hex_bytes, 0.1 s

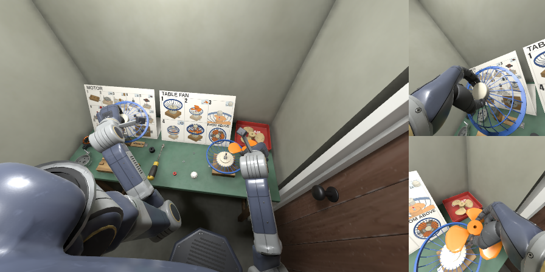R 186 537 350, -24 84 49, 90 0 44, 22, tips 15 21 124, 15 71 125, 6 45 63, -10 42 56, -22 41 51. L -359 450 455, -20 84 50, 42 54 -73, 38, tips 15 -20 124, 23 -73 125, 7 -72 126, -10 -43 56, -22 -42 51. Base. Camera 740, 0 78 63, 100 0 0

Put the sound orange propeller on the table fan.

88D75386F8557F9779EF6800800800800800800800800800800800800800800800800800800800800800C48800800800800800800800800800800800800800800800800800800
